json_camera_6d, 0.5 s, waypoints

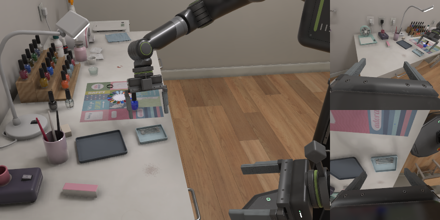R -55 8 1098, 12 99 11, 96 -15 23, 110. L 148 154 625, -85 15 50, 36 -53 77, 110. Camera 669, 0 -84 -54
{"right": {"position": [-0.055, 0.008, 1.098], "rotation": [-0.238, -0.075, 0.968, 0.963, -0.145, 0.225], "gripper": 0.110}, "left": {"position": [0.148, 0.154, 0.625], "rotation": [-0.381, -0.833, -0.402, 0.358, -0.534, 0.766], "gripper": 0.110}}

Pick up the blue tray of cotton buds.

{"right": {"position": [-0.052, 0.048, 1.110], "rotation": [-0.246, -0.073, 0.967, 0.961, -0.152, 0.233], "gripper": 0.110}, "left": {"position": [0.148, 0.154, 0.625], "rotation": [-0.380, -0.833, -0.402, 0.358, -0.533, 0.767], "gripper": 0.110}}
